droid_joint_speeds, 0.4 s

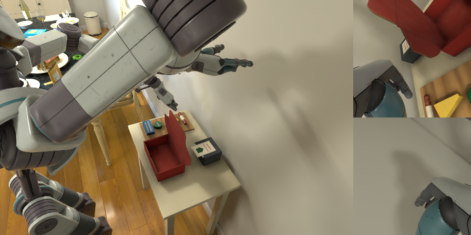R joints -24 147 30 131 -138 105 42, 660 -322 657, 98 -19 -3, -19 -98 0, 83, tips 21 -14 152, 22 125 154, 8 55 93. L joints 90 41 -104 100 66 -30 -31, 713 57 160, 49 9 -87, -1 100 9, 35, tips 22 -20 153, 21 -96 154, 8 -55 93. Torso joints 551. Camera 33 -686 1015, 51 52 -69, 73 -68 3

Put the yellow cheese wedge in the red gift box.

[0.00, 0.00, 0.00, 0.00, 0.00, 0.00, 0.00, 0.30, 0.000, 0.000, 0.000, 0.000, 0.000, 0.000, 0.000, 0.000, 0.000, -0.24, -0.02, 0.11, -0.14, -0.33, 0.19, 0.23, 0.70, 0.000, 0.000, 0.000, 0.000, 0.000, 0.000, 0.000, 0.000, 0.000, 0.000]
